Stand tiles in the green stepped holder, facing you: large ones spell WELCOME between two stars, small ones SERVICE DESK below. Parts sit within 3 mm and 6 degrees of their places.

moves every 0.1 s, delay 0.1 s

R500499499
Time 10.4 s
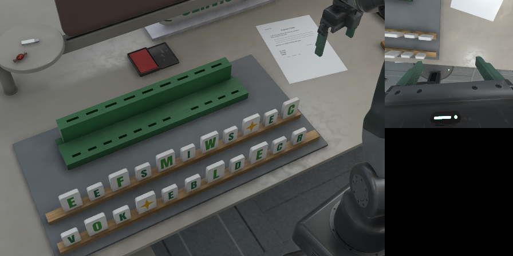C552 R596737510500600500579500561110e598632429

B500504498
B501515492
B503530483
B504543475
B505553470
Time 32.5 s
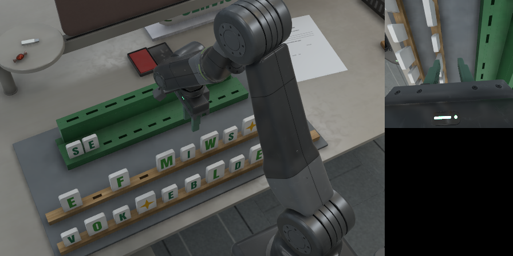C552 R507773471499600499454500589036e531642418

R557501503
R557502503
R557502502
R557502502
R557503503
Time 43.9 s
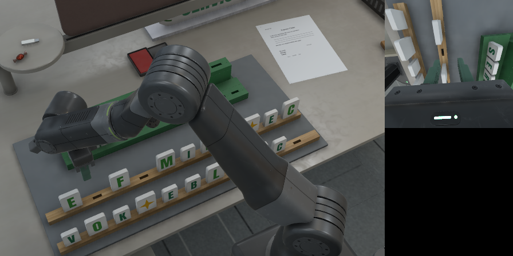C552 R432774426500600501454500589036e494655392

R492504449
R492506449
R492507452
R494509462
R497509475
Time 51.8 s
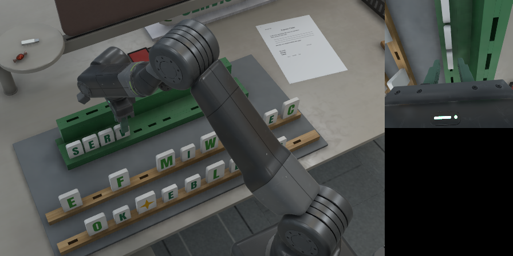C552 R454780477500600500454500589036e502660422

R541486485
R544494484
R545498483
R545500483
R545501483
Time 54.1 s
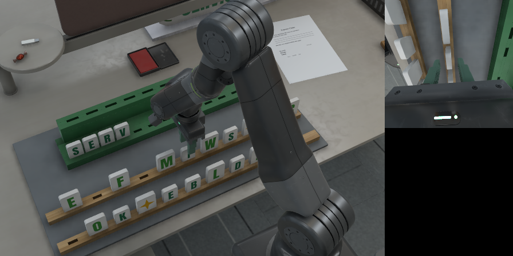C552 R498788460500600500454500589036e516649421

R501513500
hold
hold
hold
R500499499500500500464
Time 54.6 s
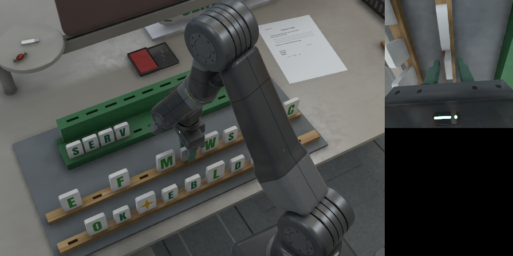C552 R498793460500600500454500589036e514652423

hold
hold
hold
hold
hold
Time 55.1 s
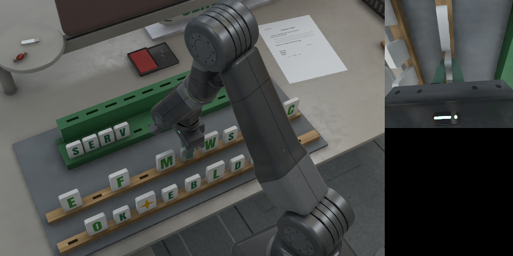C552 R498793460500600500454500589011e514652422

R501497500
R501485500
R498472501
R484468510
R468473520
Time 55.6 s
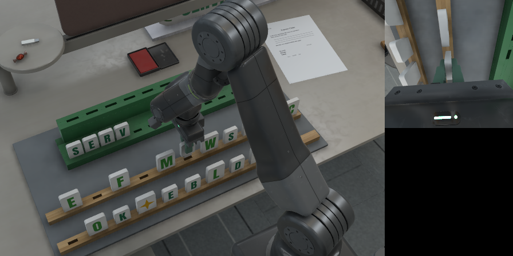C552 R495784462499600500454500589011e518647418

R458481526
R454487528
R453490529
R454493528
R458504526
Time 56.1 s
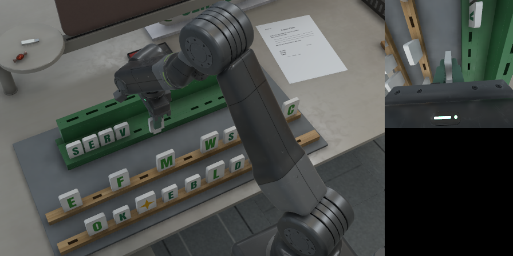C552 R471777477500600499454501589011e510654422

R464516522
R479522513
R493520504
R501511500
hold
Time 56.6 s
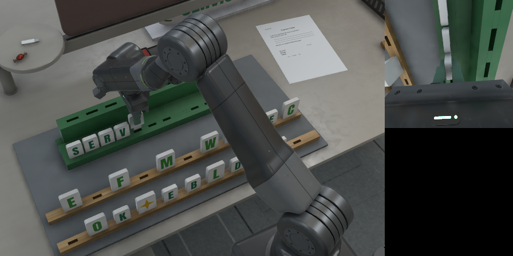C552 R461786483500600500454500589011e502665428

hold
hold
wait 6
R501501499
R500504499
R500505499
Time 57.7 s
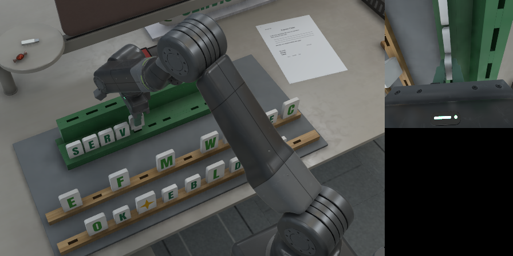C552 R461787483500600500454500589011e501665428

R501505500
R501505500
R501505500
R501505499
R501505499
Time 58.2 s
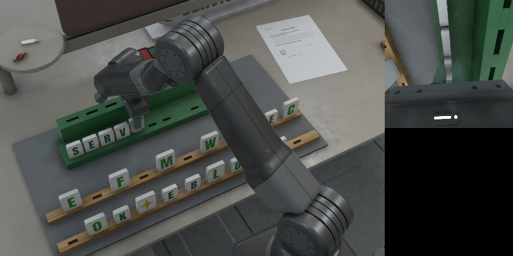C552 R461790483500600500454500589011e500667429

R501504500
R501502500
hold
hold
R501500499500500500525
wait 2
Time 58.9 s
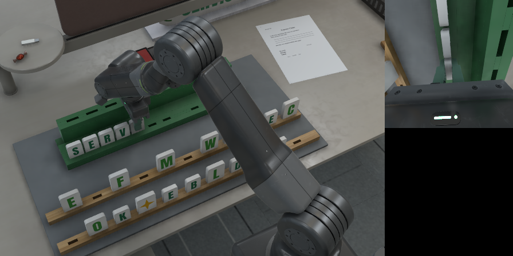C552 R461791483500600500454500589011e500667430

hold
hold
hold
R501495500
R501483500
R504470499
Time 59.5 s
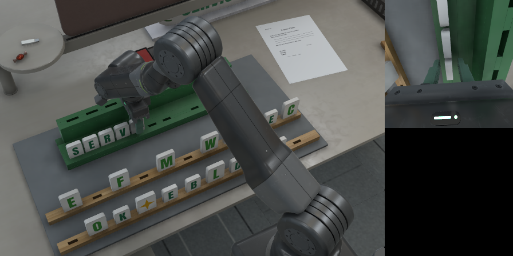C552 R461790483500600500454500589036e501666429

R517464497
R531465495
R542474494
R549484492
R552492492
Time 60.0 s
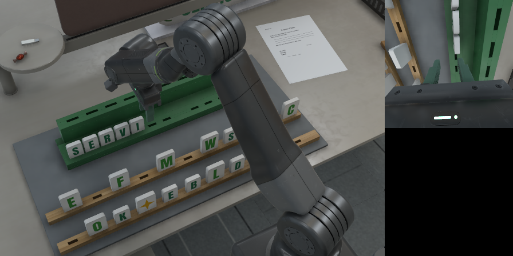C552 R475775481500600500454500589036e514652423

R553495491
R553497491
R553498491
R553500492
R553501491
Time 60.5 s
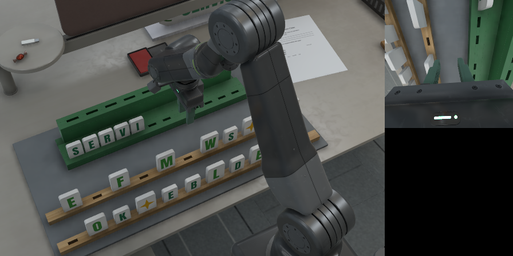C552 R502773476499600500454500589036e529644421

R553502491
R552502491
R552502491
R553503491
R553504491
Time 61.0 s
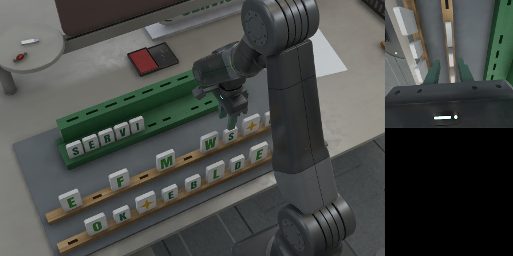C552 R530774472499600500454500589036e542639420

R552504491
R552505491
R549507492
R538508494
R526508496
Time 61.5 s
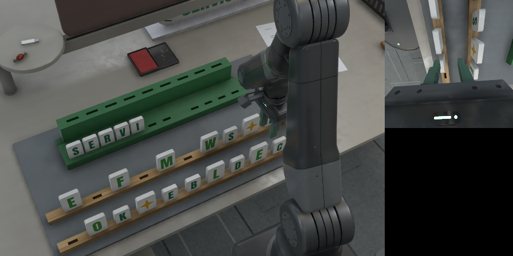C552 R557778467499600500454500589036e553639422

R513505497
hold
hold
hold
hold
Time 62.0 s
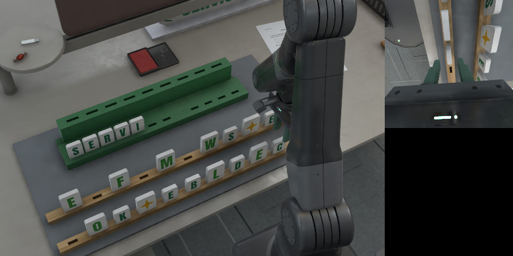C552 R562779466500600500454500589036e554639424

hold
R498500499
hold
hold
R500500500
hold
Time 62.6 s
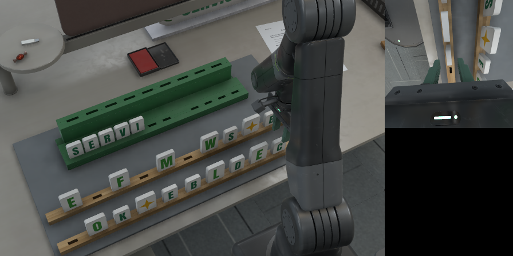C552 R561780466500600500454500589036e554639424

R500503500
R500518499
R500532499
R500533500
R500524500
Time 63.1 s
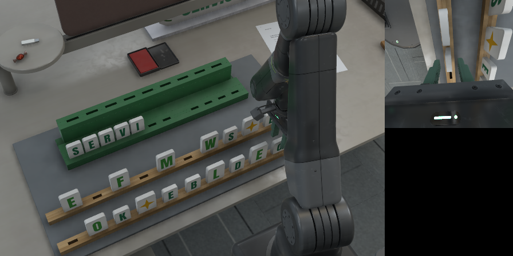C552 R561790467500600500454500589036e552645434

R500512499
hold
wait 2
R500499499500500500464
hold
hold
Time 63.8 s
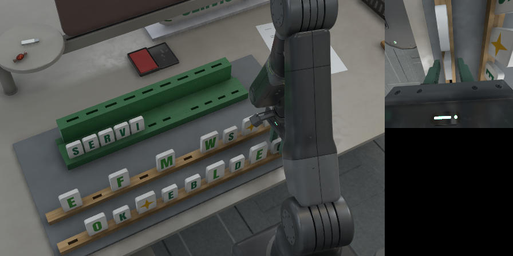C552 R561793467500600500454500589036e551648437

hold
hold
hold
R500496499
R500484499
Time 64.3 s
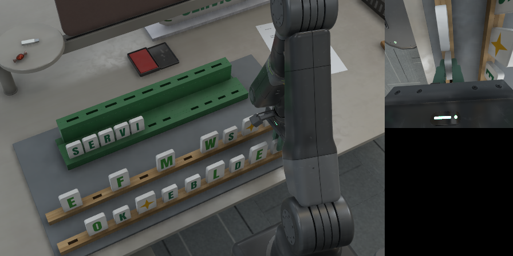C552 R561793467500600500454500589011e551647437

R499469500
R495455501
R487449502
R475453505
R463463508
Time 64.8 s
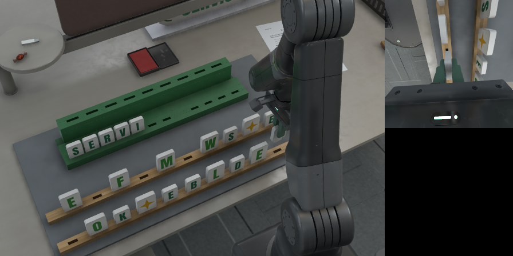C552 R558773468500600500454500589011e553636416

R453475511
R447485512
R445495512
R445501513
R445505513
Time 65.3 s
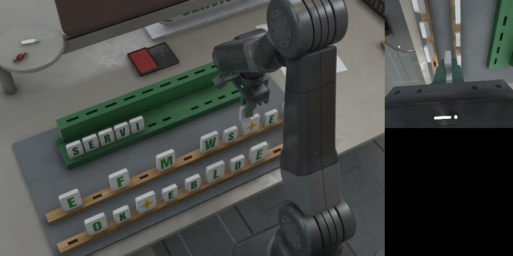C552 R532764474500600500454500589011e543637415

R445507512
R446509512
R446511512
R447512512
R447513512
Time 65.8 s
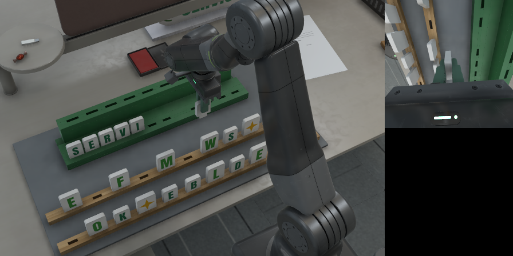C552 R502769481500600500454501589011e527645422

R447514512
R448516512
R453522511
R460527509
R477526505
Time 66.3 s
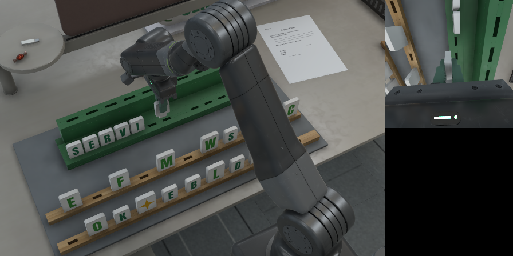C552 R475779488500600499454501589011e509660430

R493520501
R501510499
R502502499
hold
hold
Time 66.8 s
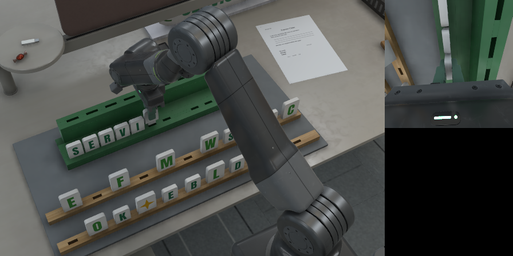C552 R471786488500600500454500589011e507663432

hold
hold
R502499500
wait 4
R501501499
R501503499
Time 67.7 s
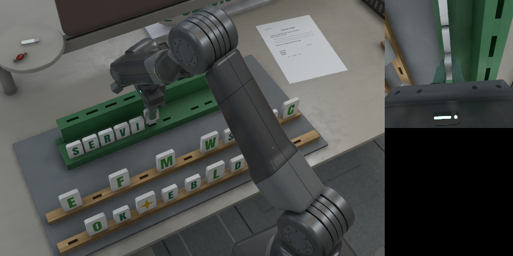C552 R471786489500600500454500589011e507663432

R501505500
R501505500
R501505500
R501505499
R501505499
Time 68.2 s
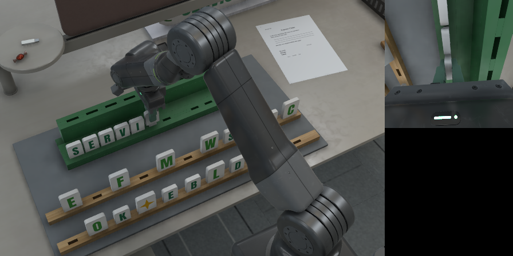C552 R472789489500600500454500589011e506665433

R501505499
R501505500
hold
hold
R501500499500500500525
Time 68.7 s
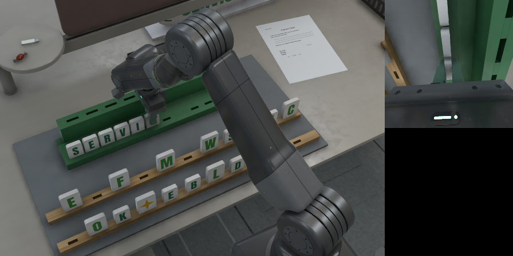C552 R472791489500600500454500589011e505666434

hold
hold
hold
hold
R500489500
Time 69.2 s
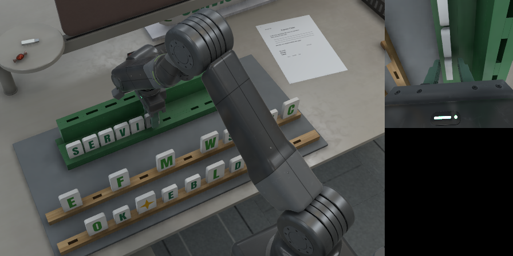C552 R472792488500600500454500589036e505666434

R501474500
R503463492
R506461481
R508469468
R511480459
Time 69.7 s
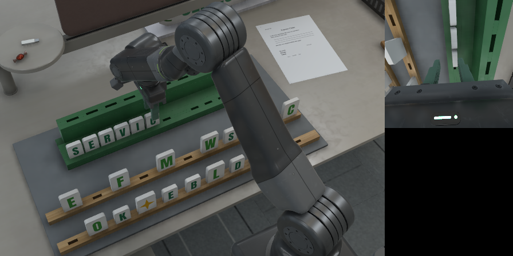C552 R473776481500600500454500589036e512654424

R512490453
R513495451
R513499451500500500500
R513502452
R513504451
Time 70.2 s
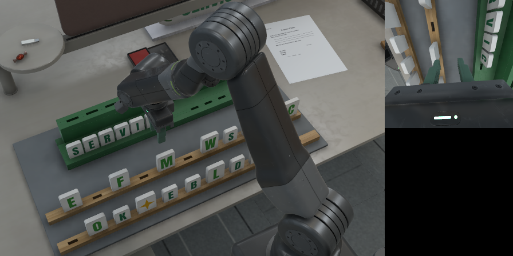C552 R479774456500600500454500589036e517644409

R513504451
R513505452
R513507452
R511509460
R508510471
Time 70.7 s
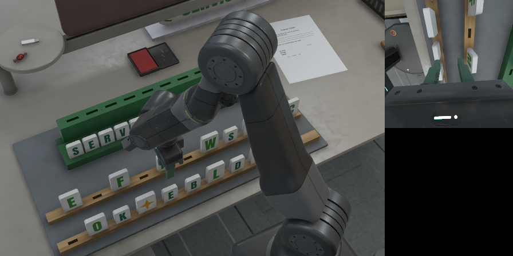C552 R485777431500600500454499589036e519639397

R505508484
hold
hold
hold
hold
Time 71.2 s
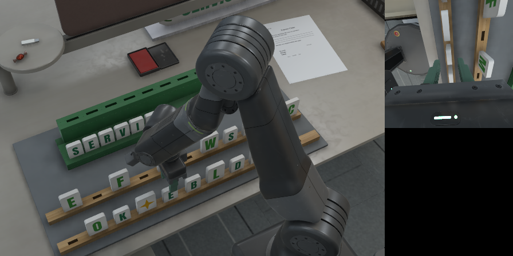C552 R486779427500600500454500589036e518640396

hold
hold
R500500500
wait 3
R501517500
R501533500
R501535500
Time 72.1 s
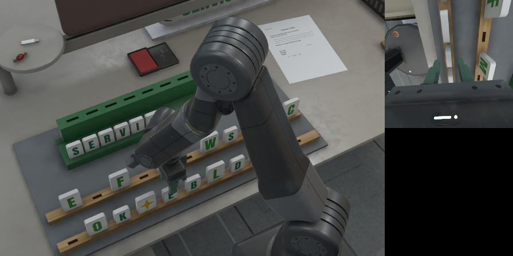C552 R486787427500600500454500589036e512644399

R501525500
R501513500
hold
hold
hold
hold
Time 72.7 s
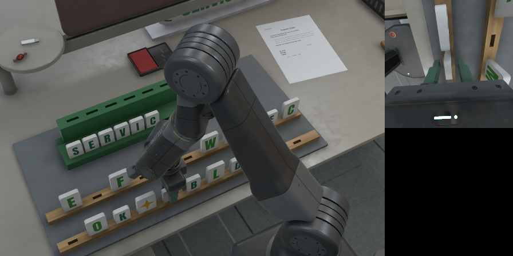C552 R486793427500600500454500589036e506648401

R501499500500500500464
hold
hold
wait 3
R501497500
R501485500
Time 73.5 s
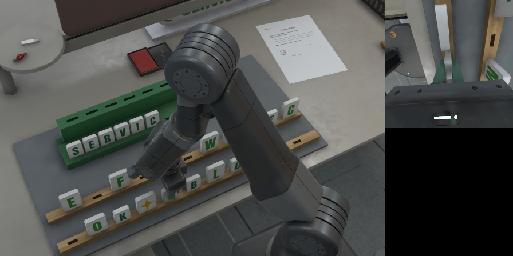C552 R486793427500600500454500589011e506648401

R501471501
R501461509
R502458518
R503462530
R504469539
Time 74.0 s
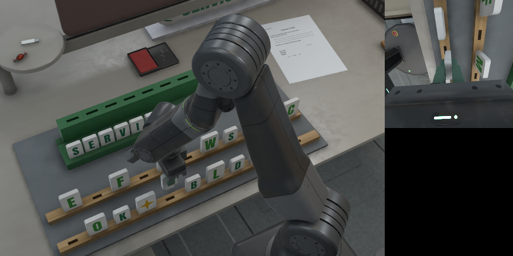C552 R486776433500600500454500589011e522639398

R504476544
R503480546
R503483548
R503485549
R502489549
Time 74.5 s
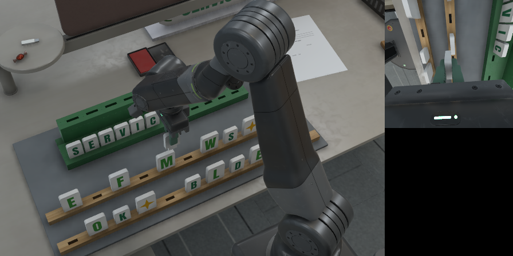C552 R488765457500600499454500589011e526639407

R501494549
R499501550
R497509548
R493520543
R490529536
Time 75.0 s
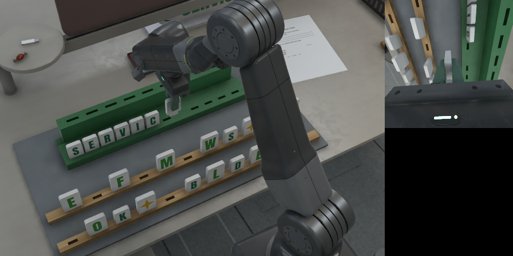C552 R487765483500600499454501589011e521648424

R487538527
R487541518
R492534509
R497523502
R500511499
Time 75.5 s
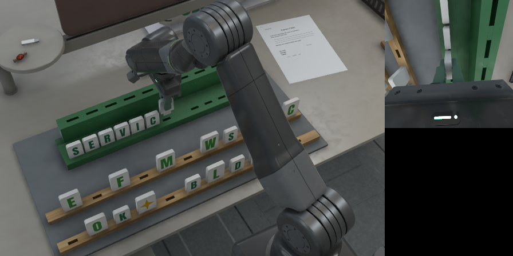C552 R482784494500600500454500589011e512661435

R501504499
hold
hold
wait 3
R501498499
hold
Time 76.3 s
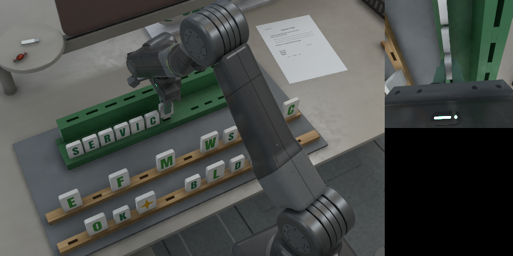C552 R482786494500600500454500589011e512662436

R501499499
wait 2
R500500499
R500502499
R501504499
R501505500
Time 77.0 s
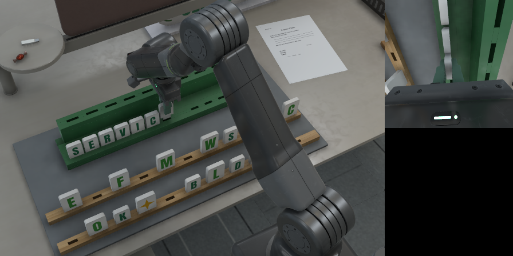C552 R482787494500600500454500589011e512662436

R501505500
R501505500
R501505499
R500505499
R500505499
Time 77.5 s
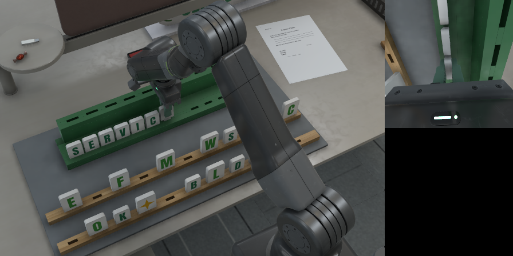C552 R482790494500600500454500589011e511664437

R501505499
hold
hold
R501500500500501500525
hold
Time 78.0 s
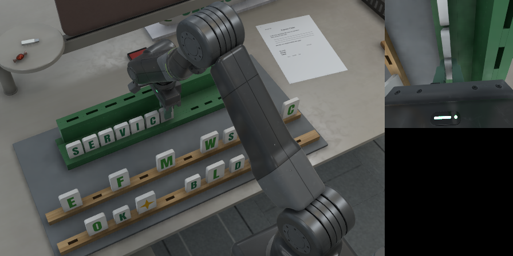C552 R482791494500600500454500589011e510665437

R501500500500500500500
hold
hold
hold
R500496499
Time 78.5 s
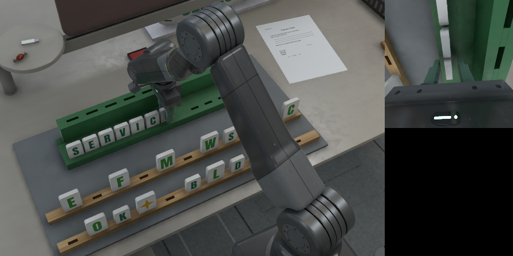C552 R482792494500600500454500589036e510665437

R500483499
R503469498
R511461492
R520462484
R529472475
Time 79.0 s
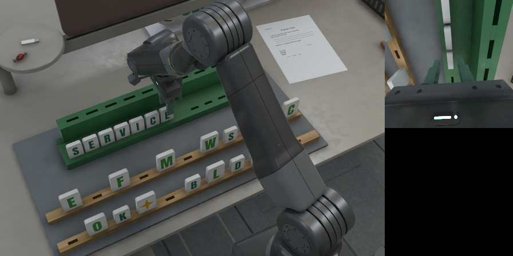C552 R485779492500600500454500589036e517655430

R536484468
R539493466
R540498465
R541502465
R541503465
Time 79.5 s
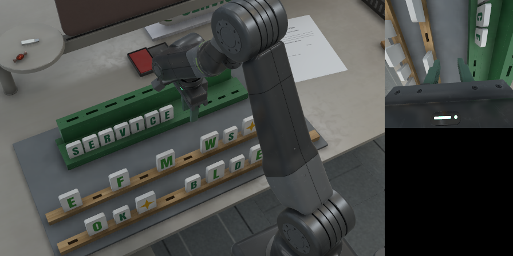C552 R504773475500600500454500589036e529643419

R540504466
R540505466
R540506466
R537508467
R529510474
